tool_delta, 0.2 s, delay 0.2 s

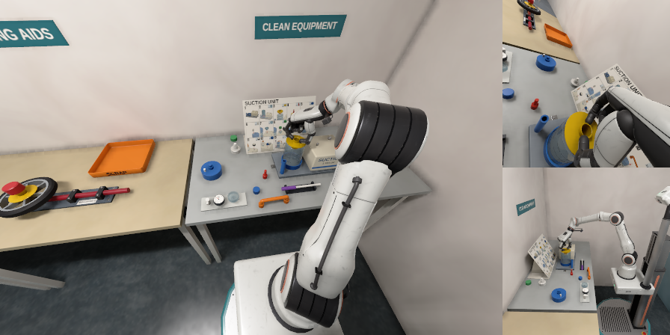R 220 520 656, -1 100 0, -80 -1 60, 15, tips 24 39 155, 25 87 156, 9 64 89, -14 61 79, -31 59 72. Base. Camera 691, 0 74 68, 100 0 0

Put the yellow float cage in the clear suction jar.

R500500509500500500485t501507497i500493497m500500500r500500500l501500500 B500500500
